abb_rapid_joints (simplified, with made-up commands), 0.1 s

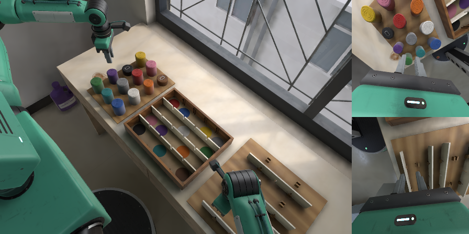R joints 99 73 -98 129 93 -88 -35, 437 -331 142, 1 1 -100, 100 0 1, 31. L joints 130 66 -123 113 106 -88 -4, 504 377 229, 0 -1 -100, -71 -71 1, 25. Torso joints 566. Base. Camera 191 -337 935, 38 38 -85, 73 -68 2
T_ROB_R: MoveAbsJ [99.1,72.8,-97.6,128.5,92.6,-88.5,-34.6], v10, fine, tool0;
T_ROB_R: g_MoveTo 30.6;
T_ROB_L: MoveAbsJ [130.2,66.3,-122.8,112.7,106.0,-88.4,-3.5], v10, fine, tool0;
T_ROB_L: g_MoveTo 24.6;
Set_torso [566.0];
Set_base [0.0,0.0,0.0];

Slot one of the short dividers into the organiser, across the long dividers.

T_ROB_R: MoveAbsJ [98.7,78.7,-97.1,129.7,92.1,-89.4,-39.3], v300, fine, tool0;
T_ROB_L: MoveAbsJ [130.2,66.3,-122.8,112.6,106.0,-88.4,-3.5], v10, fine, tool0;
